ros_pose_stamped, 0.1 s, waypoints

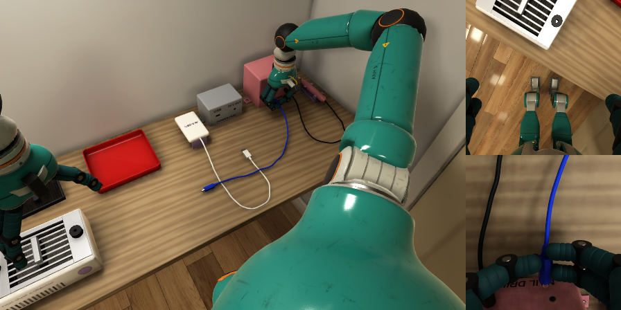R 379 -636 817, 0 0 -100, 47 88 0, 5, tips 0 -10 129, 12 11 129, -12 13 130. L 438 39 1059, 0 0 -100, 0 -100 0, 126, tips 0 75 145, 12 -74 147, -12 -74 147. Base. Camera 78 97 1503, 35 -54 -77, -84 -54 0
right_pose: {position: {x: 0.3788, y: -0.6362, z: 0.8169}, orientation: {x: 0.244, y: 0.970, z: 0.002, w: 0.001}}
right_gripper: {position: 0.0051}
right_thumb: {thumb_x: 0.0000, thumb_y: -0.0102, thumb_z: 0.1288}
right_index: {index_x: 0.0115, index_y: 0.0108, index_z: 0.1289}
right_middle: {middle_x: -0.0115, middle_y: 0.0131, middle_z: 0.1300}
left_pose: {position: {x: 0.4378, y: 0.0392, z: 1.0595}, orientation: {x: 1.000, y: 0.000, z: 0.001, w: 0.002}}
left_gripper: {position: 0.1261}
left_thumb: {thumb_x: 0.0000, thumb_y: 0.0751, thumb_z: 0.1454}
left_index: {index_x: 0.0115, index_y: -0.0741, index_z: 0.1465}
left_middle: {middle_x: -0.0115, middle_y: -0.0741, middle_z: 0.1465}
base: {forward: 0.0000, left: 0.0000, turn_left: 0.000}

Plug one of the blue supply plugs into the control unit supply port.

right_pose: {position: {x: 0.3792, y: -0.6346, z: 0.8179}, orientation: {x: 0.244, y: 0.970, z: 0.000, w: 0.002}}
right_gripper: {position: 0.0000}
right_thumb: {thumb_x: 0.0000, thumb_y: 0.0057, thumb_z: 0.1170}
right_index: {index_x: 0.0115, index_y: -0.0010, index_z: 0.1220}
right_middle: {middle_x: -0.0115, middle_y: -0.0017, middle_z: 0.1222}
left_pose: {position: {x: 0.4372, y: 0.0385, z: 1.0606}, orientation: {x: 1.000, y: 0.000, z: 0.000, w: 0.000}}
base: {forward: -0.0010, left: 0.0000, turn_left: 0.000}
